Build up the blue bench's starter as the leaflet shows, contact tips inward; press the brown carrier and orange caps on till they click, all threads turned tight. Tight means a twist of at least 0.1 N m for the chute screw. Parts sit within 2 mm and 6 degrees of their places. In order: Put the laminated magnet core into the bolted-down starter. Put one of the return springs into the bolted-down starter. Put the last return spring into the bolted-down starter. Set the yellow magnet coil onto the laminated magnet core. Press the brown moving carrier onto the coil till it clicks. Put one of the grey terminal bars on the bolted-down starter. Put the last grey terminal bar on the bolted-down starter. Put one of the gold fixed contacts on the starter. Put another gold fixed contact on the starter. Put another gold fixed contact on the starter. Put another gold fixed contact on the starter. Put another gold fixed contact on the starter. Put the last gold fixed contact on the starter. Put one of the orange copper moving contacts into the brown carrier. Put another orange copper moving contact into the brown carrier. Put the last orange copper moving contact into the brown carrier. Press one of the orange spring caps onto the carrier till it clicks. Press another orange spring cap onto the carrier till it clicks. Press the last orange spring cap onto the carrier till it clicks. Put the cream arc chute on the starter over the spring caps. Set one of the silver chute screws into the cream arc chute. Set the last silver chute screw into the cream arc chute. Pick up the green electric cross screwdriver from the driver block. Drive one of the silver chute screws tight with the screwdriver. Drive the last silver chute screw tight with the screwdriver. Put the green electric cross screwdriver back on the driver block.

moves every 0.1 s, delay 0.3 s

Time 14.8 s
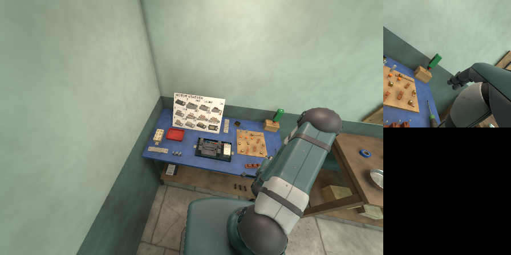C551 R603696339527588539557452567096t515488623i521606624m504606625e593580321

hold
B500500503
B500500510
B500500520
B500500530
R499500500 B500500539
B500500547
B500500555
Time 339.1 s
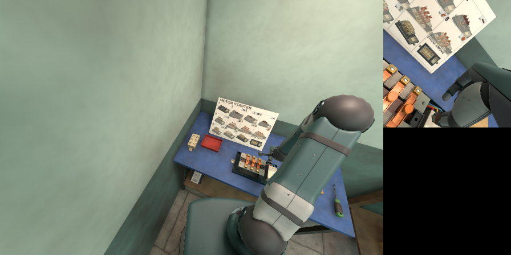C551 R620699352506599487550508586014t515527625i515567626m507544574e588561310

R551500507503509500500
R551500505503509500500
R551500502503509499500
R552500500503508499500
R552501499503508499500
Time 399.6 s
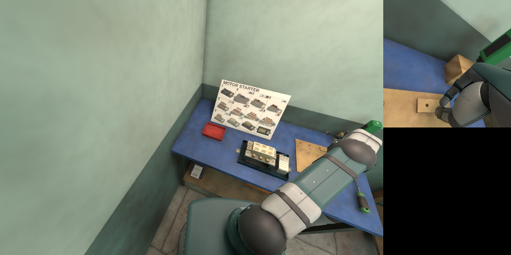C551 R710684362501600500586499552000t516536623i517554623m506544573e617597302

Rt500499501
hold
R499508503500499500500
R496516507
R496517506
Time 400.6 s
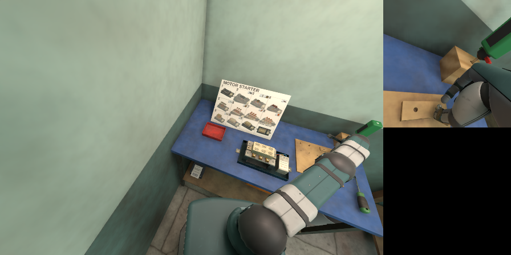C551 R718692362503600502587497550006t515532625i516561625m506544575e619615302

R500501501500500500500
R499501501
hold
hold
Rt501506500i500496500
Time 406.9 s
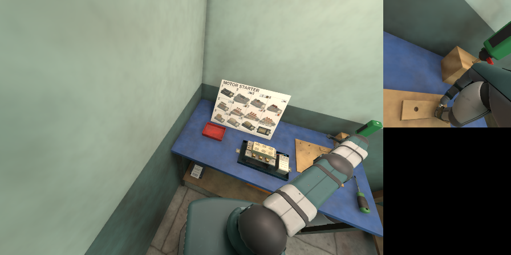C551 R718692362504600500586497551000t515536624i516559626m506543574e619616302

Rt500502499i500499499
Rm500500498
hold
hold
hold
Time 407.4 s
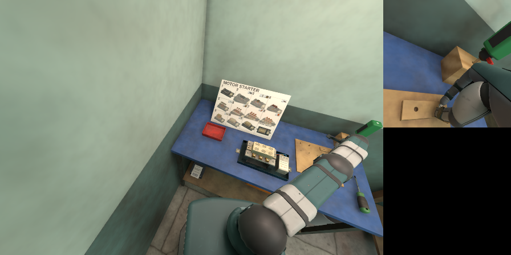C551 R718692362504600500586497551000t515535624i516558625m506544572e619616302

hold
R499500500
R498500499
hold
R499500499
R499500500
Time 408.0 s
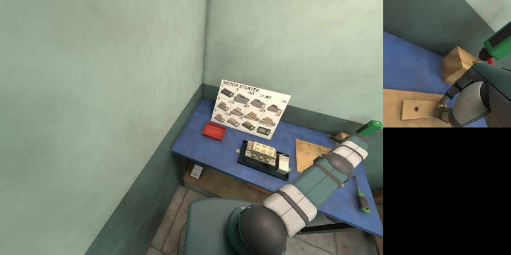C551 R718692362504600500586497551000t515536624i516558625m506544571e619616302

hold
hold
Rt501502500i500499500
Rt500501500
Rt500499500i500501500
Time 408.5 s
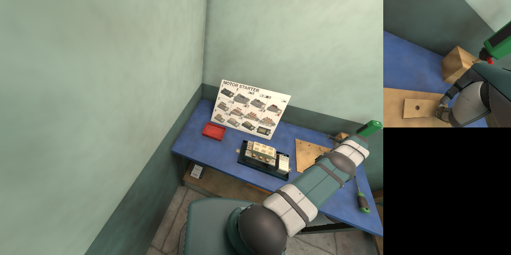C551 R717692362504600500586497551000t515536624i516558625m506544571e619614302

Rt500498500i500501500
hold
hold
Ri500501500
Rt500499500i500502500m500500502
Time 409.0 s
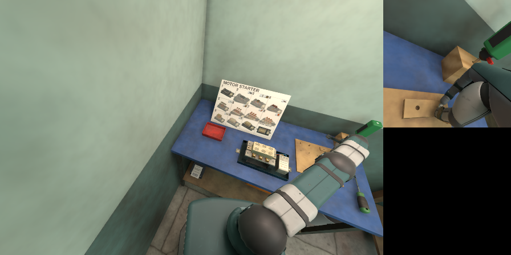C551 R717692362504600500586497551002t515535624i516559625m506544571e619614302

hold
R499500500m500500502
Rt500499500m500500502
R500500500
hold
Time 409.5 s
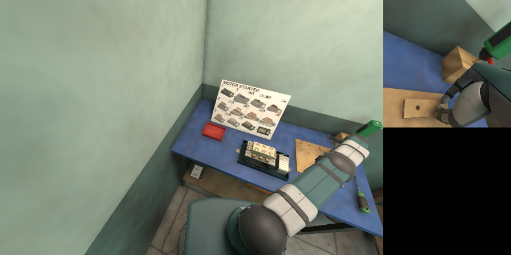C551 R717692362504600500586497551004t515533624i516560625m506544572e619614302

hold
hold
Rt500504500i500496500
hold
Rt500499500i500496500
Ri500496500
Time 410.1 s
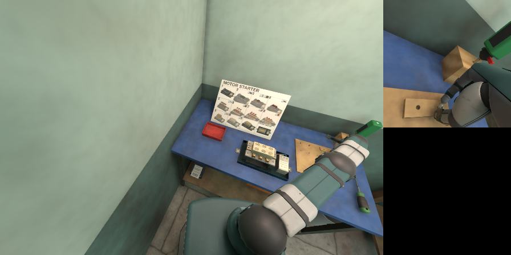C551 R717692362504600500586497551005t515532624i516561625m507544574e619614302

Rt501503499i501497499
Rt501506499i501497498m500500497
hold
Ri500497499m500500497
Rt500503499m500500497
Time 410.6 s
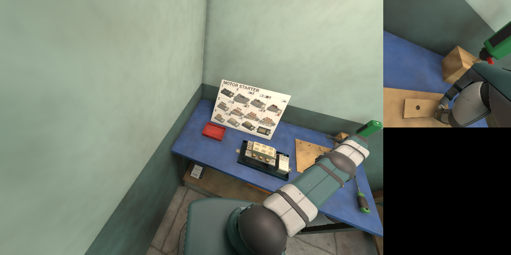C551 R717692362504600500586497551001t515534624i516556625m507544574e619614302

Ri500496499m500500497
Rm500500497
hold
R500499500
hold
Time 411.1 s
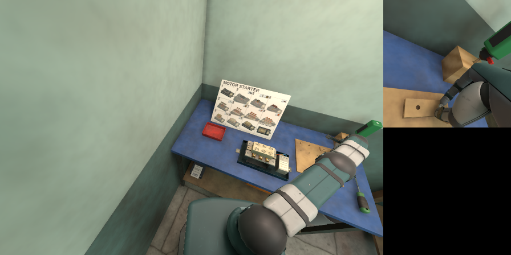C551 R717692362504600500586497551000t515535624i516557625m507544569e619614302

R500498500
R500497500
R500496500
R500497500
R500498500
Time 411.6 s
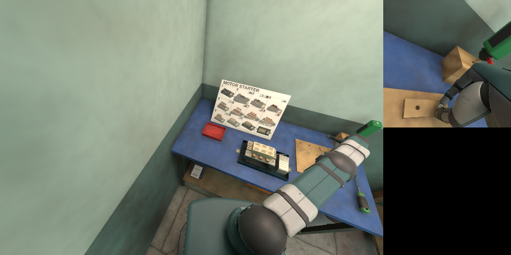C551 R717692362504600500586497551000t515535624i516556625m507544568e619613302

hold
R500500500
hold
R499486500
R498464501
R491451504500499500500
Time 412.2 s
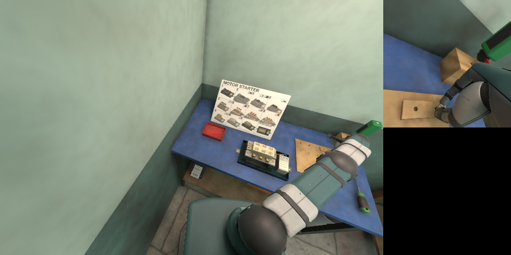C551 R717691362504600500586497551000t515535624i516556625m507544568e619612302

R482451507500498500500
R472460512499496501500
R462470515499495501500t500503500
R455480517499494501500
R451488517499493501500t500501501i500500502m500500507
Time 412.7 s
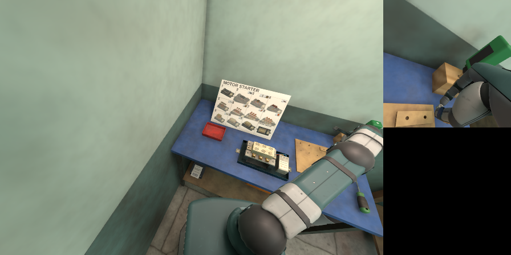C551 R713673364504600501585496553000t515536624i516555624m507544568e616594302

R449495516499493502500t500502501
R448499514499493502500t500503501i500498501
R448500513499493501500t500504500i500496499
R458500510499494501500t500502499i501496499
R478500505t500505498i501493498m500500497
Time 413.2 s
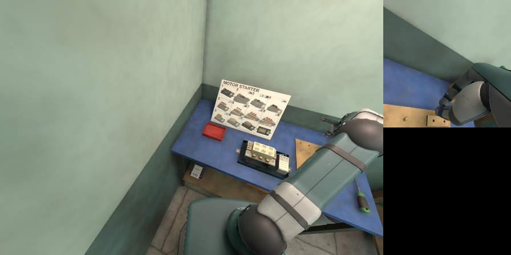C551 R692663371503600500579497561000t515539624i516554625m507543571e604572304

Ri501494498
Rt500504499m500500497
R500500500500500500500m500500497
R510509496501502498500t500501499i500499499m500500498
R525521492503504497500t500494500i499508501m500500501
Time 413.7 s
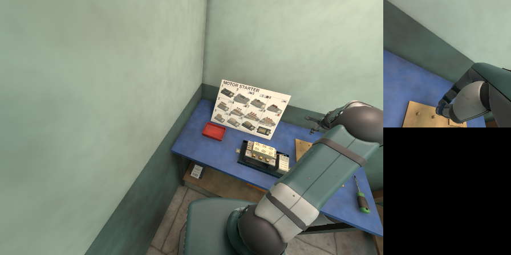C551 R673663376502600499573499568000t515540624i517551626m507544572e597563304

R533529490504506496500t500486500i498516500m500500504
R535530489505506496500t500485500i499516500m500500504
R534529487505506495500
R535528486505506495500
R535529485504506495500
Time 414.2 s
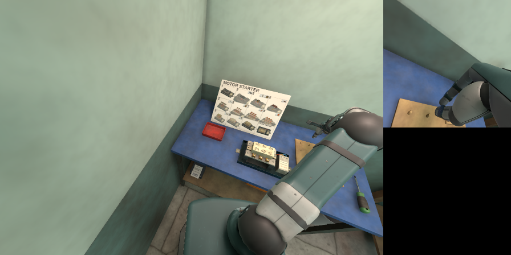C551 R681670373506600502576494564001t515535624i516558626m507544571e602570305

R534529484504505495500
R523520488503504496500
R510508494
hold
hold
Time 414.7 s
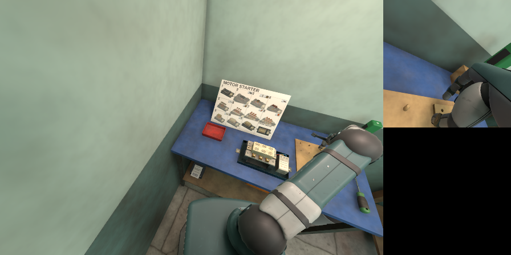C551 R700686366514599509582483555017t515524624i515569625m507544574e612586304

hold
hold
R500504500
R500508501
R500510501
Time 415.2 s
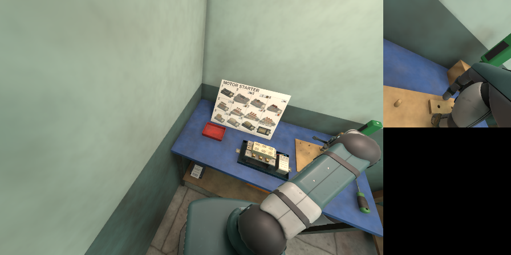C551 R703688365516598510583481553018t515524624i515569625m507544574e614588303

R500509500
R499506497
R499503495
R500500494
R501499494500500499500
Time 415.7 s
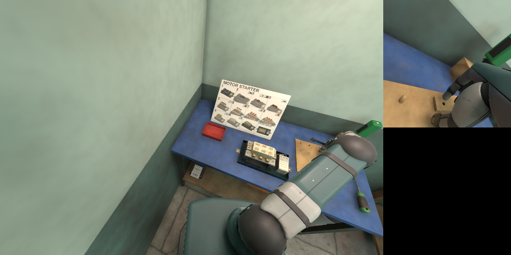C551 R703692365516598510582481553018t515524624i515569625m507544574e614591304

R501500495
R501500495499500500500
R502500495
R503500495499500500500
R503500495
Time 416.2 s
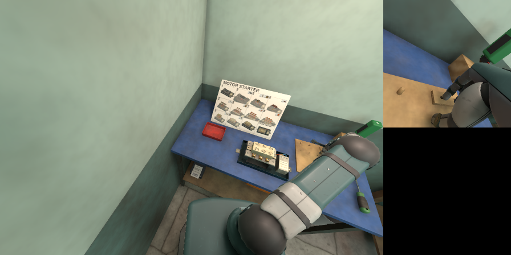C551 R703693362517598509583481553018t515524624i515569625m507544574e615590303

R503497496
R497485502500499499500
R491475507500498499500
R493480506
hold
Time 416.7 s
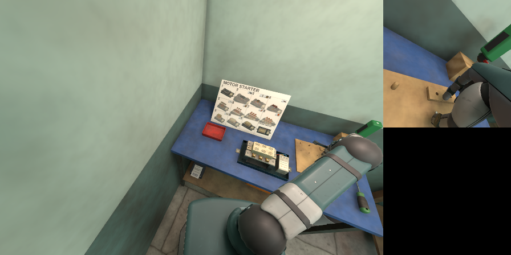C551 R704692359517598508583481553018t515524624i515569625m507544574e615590301

R500500501
hold
hold
hold
R501482494499501501500t500503500i500497500
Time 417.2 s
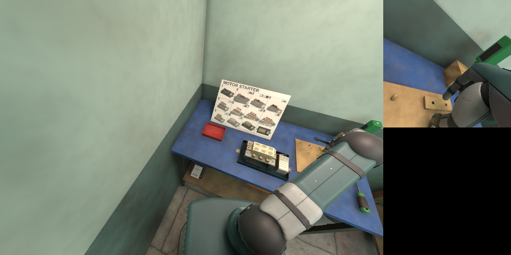C551 R702685361518598508581481555018t515524624i515569625m507544574e613584301

R501465487499502502500t501515497i501486497m500500498
R501463477498503503500t500504499i500496499m499500500
R502470469497505505500t501515496i502486496m500500499
R503472465497505506500t499495502i499505502m500500502
R502471464497505506500t500505499i500495499m500500499
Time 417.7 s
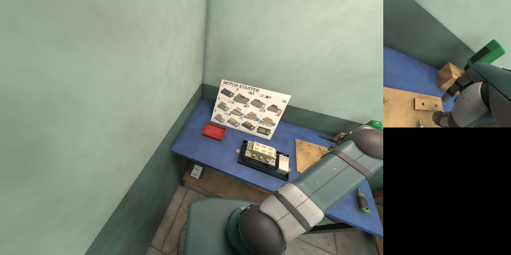C551 R702676358516598507583482553006t515532623i516561624m507544573e611578299

R500471464497506505500t499492502i498508502m500500501
R500472464498506505500t500495501i499505501
R500471464497505506500
R499473466497505506500
R499483479
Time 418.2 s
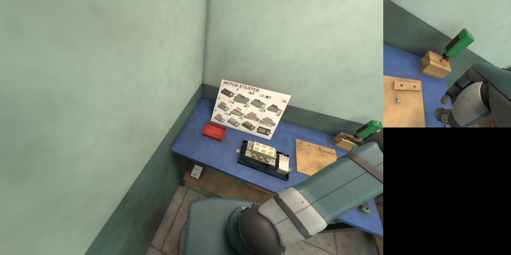C551 R702660339507600502589493545005t515533623i516561624m506544573e607565290

R500495492
hold
R501500499
hold
hold
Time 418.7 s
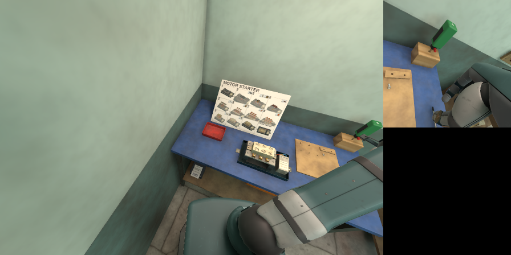C551 R701651327501600499592500540011t515529624i515564625m507544574e604557283

B500500497
B500500490
B500500479
R501500500 B500500467
R501500499 B500500456
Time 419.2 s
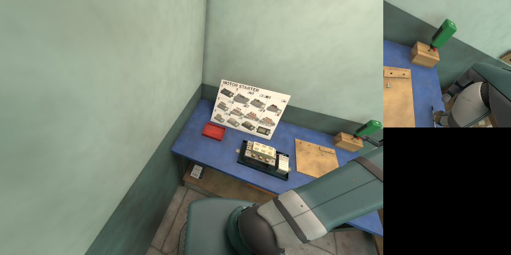C551 R702651327501600498592500540011t515529624i515564625m507544574e604557283

B500500447
B500500440
R500500500 B500500433
R500500500500501500500 B500500428
R500500499 B500500424
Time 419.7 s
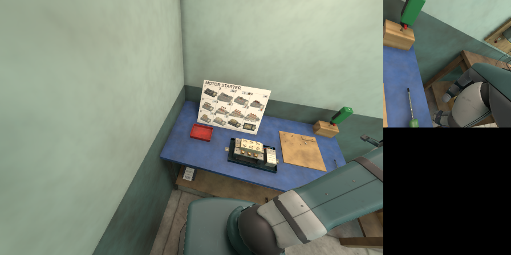C551 R702651327501600498592500540011t515529624i515564625m507544574e603558284

B500500422
R500500500500500500500 B500500422
B500500424
B500500427
B500500432
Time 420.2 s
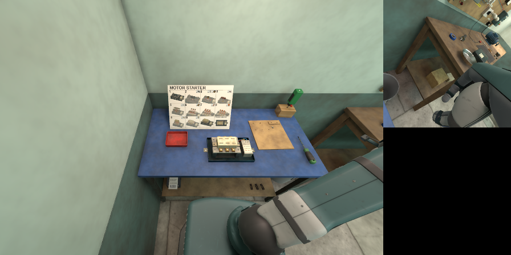C551 R702651327501600499592500539011t515529624i515564625m507544574e604558283

B500500438
B500500445
B500500454
R500499500 B500500464
R500499501 B500500475
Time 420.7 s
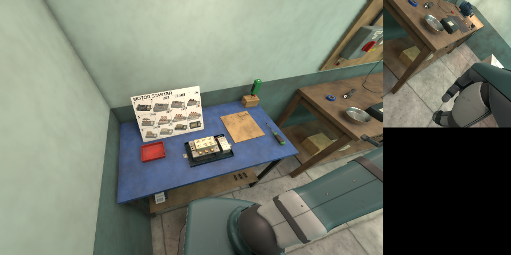C551 R702651327501600499592500539011t515529624i515564625m507544574e604558283

R499500501 B500500487
R499500501 B496500496
B485500500
B470500501
B457500500
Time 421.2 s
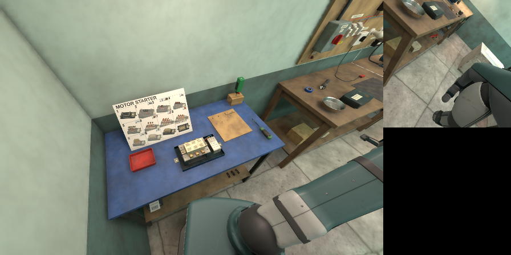C551 R702651327501600499592500540011t515529624i515564625m507544574e604558283

B451500500
B453500500
B462500500
B476500500
B491500501
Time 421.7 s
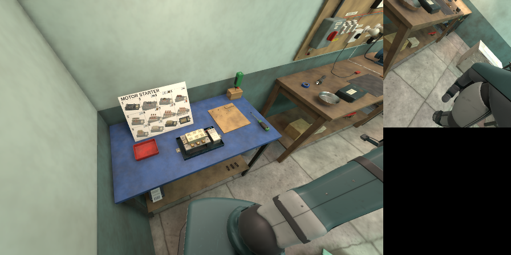C551 R702651327501600499592500540011t515529624i515564625m507544574e604558286

B500500507
B502500516
B500500526
R499499499 B500500535
B500500543
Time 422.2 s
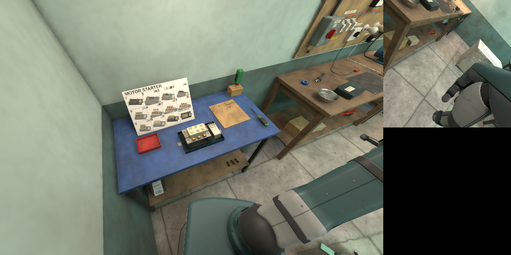C551 R702651327501600499592500540011t515529624i515564625m507544574e604558282

B500500551
R500500501 B500500558
R500500500500499500500 B500500564
B500500569
R499500501 B500500573
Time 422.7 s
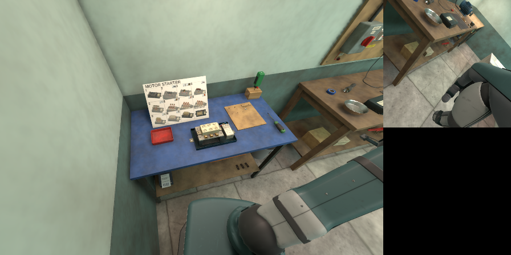C551 R701651328501600499592500540011t515529624i515564625m507544574e605557282

R499500500500500500500 B500500577
B500500579
R500500500 B500500581
B500500580
B500500579
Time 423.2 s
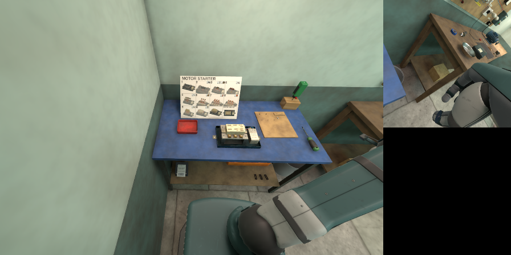C551 R701651328501600499592500540011t515529624i515564625m507544574e605558282

B500500578
B500500575
B500500570
B500500564
B500500558
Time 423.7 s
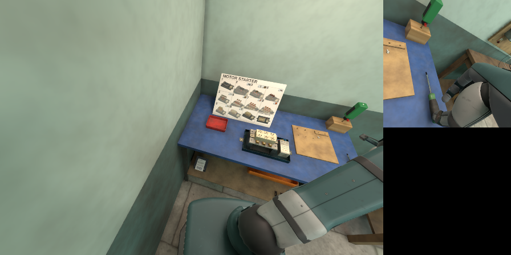C551 R701651328501600499592500540011t515529624i515564625m507544574e605558282

B500500552
R500500500 B500500544
B500500536
R500500499 B500500527
B500500518
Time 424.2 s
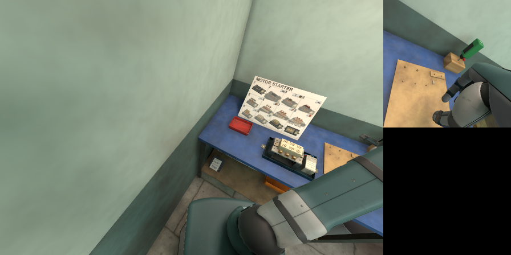C551 R701651328501600498592500540011t515529624i515564625m507544574e605558282

R501499499 B500500508
B506500502
B519500499
B535500499
B546500500
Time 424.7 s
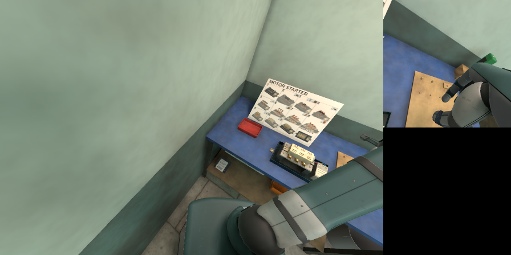C551 R702651327501600498592500540011t515529624i515564625m507544574e604558283

B551500500
R500500499 B549500500
B540500500
B525500500
hold
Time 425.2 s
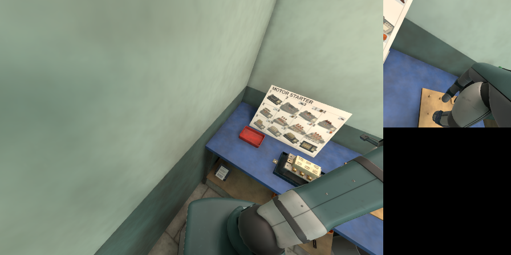C551 R702651327501600498592500540011t515529624i515564625m507544574e604558280

hold
hold
hold
hold
Rt500498501i500504501
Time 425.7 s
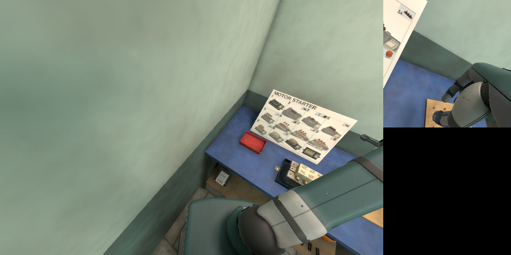C551 R702651327501600499592500540011t515529624i515564625m507544574e604558284

Rt500488502i499515502
R500500500t500474502i499529501
Rt500465499i500531499
Rt500471497i501526496
hold
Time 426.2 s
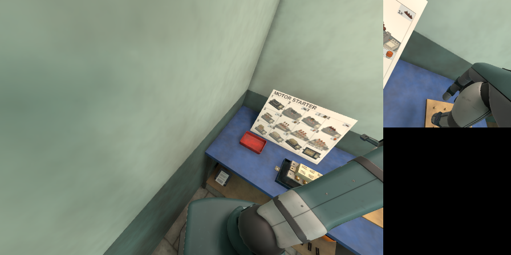C551 R702651327501600498592500540022t515522626i515574627m507544574e604558283

hold
hold
hold
R510509494504507500500t500512501i500492500
R520518489508513500500t501515501i500488501
R524522487509515500500t500514499i500488499
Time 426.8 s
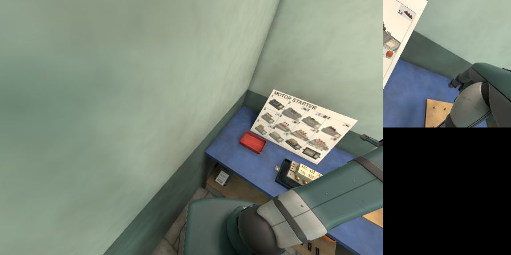C551 R702651327501600498592500540070t515489623i515602625m507544574e604558283

R524521487510515500500t500510493i500490490
R523520486510515500500t500511486i500489483
R523521485510515500500t501510484i501490484
R523522483510515499500t501511488i501490491
R523522483510514499500t501512494i501490497
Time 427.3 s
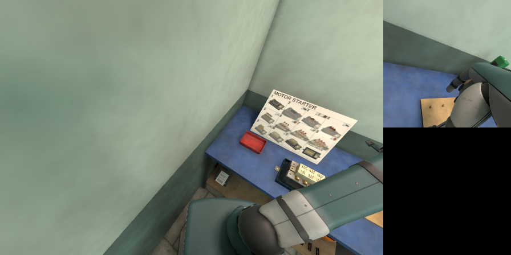C551 R711660323501599511598497520045t515506623i515587623m507544574e611565282

R523521483510514499500i502488500
R523522483510514499500t501510500i501495500
R522522482511514499500i501495500
R522522481511514499500i500497500
R522522480511514498500t500497499i501494498m500500499
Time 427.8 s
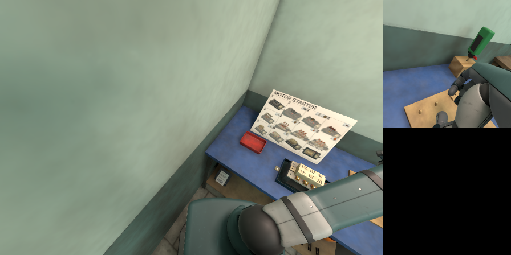C551 R724671315507595529599496491018t517523606i517569607m507544574e619577279

R522523479511514498500t500497500i500499500m499500500
R522522480511514498500t500500499i500498499
R522522479511514498500t501509497i501493497m500500498
R522523479511514498500t500502499i500499500m501500500
R520521479511513498500t500506498i500496499m500500498
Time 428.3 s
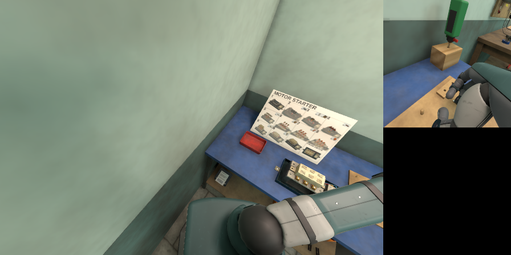C551 R737683306518588545593499464011t517527606i518562607m506544574e626592275

R512513486507508499500t500498502i499505503m500500502
Ri499504502
R500500498500500499500
hold
hold
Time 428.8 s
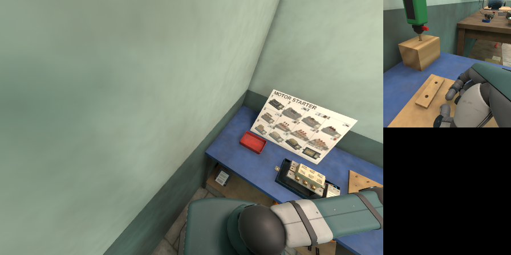C551 R747694297531578555583506445003t518533605i518559606m506544573e630609271

R500502500500500499500
R500505500500500498500
R500507499500500498500
R500507499500500498500
hold
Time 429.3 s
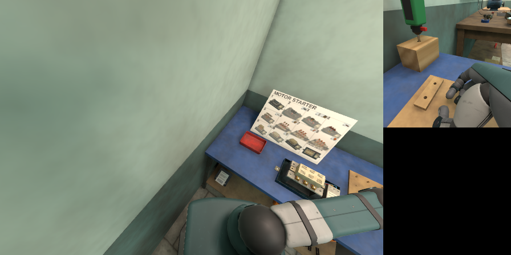C551 R748694296532577555583505444008t518531606i518563608m506544574e630609271

hold
hold
hold
R500502500
R500504500
R500505500
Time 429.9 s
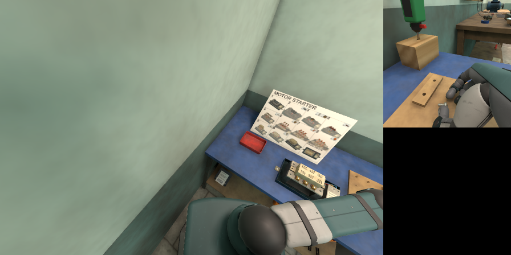C551 R748696296534576555583503445008t518531606i518563608m506544574e630611271

R500504500
hold
R500501500t499500500
hold
hold
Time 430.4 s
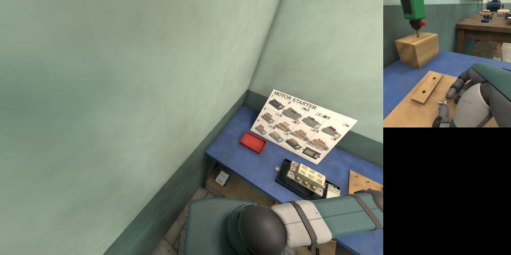C551 R748698296534576555583503445008t518530606i518563608m506544574e630613271

R500501500t499505500i501495500
hold
Ri500495500
Ri500495500
Ri501495500
Rt499499500i501495500
Rt499500499i500499499m500500499
Rt499502498i500499498m500500497
